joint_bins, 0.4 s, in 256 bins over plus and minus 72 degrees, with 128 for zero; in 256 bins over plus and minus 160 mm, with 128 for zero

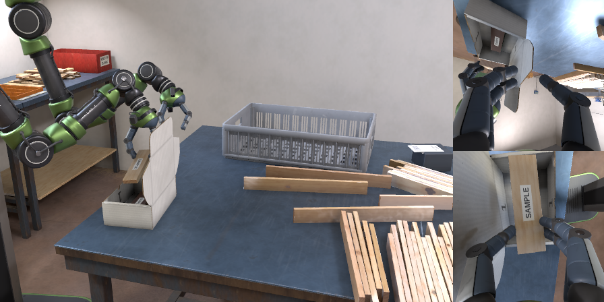R joints -42 20 103 -38 -99 -152, 494 31 177, -3 -26 -96, -100 10 0, 39, tips 0 -28 145, 12 26 147, -12 31 146. L joints 13 8 118 31 -77 -152, 574 179 227, 20 -68 -70, 96 28 0, 35, tips 0 27 145, 12 -25 147, -12 -26 146. Torso joints 639. Base. Camera 909 -1401 717, -9 94 -34, 100 10 -1

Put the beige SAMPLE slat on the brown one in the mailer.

123 128 100 118 139 140 50 128 128 128 128 128 128 128 128 128 128 128 128 128 128 128 72 128 128 128 128 128 128 128 128 128 128 128 128 128
